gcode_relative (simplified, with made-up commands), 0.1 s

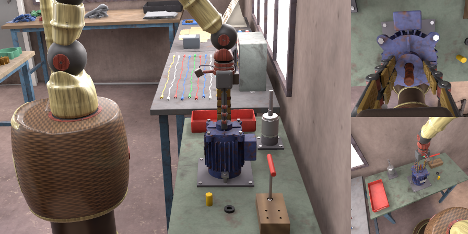R 522 -144 204, -1 0 -100, -26 -97 0, 53. Base. Camera 153 -1464 796, 14 91 -39, 98 -18 -5

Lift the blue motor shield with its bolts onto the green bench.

G91 G1 X0.1 Y-0.2 Z3.9 A0.0 B0.0 C0.0 S43.2
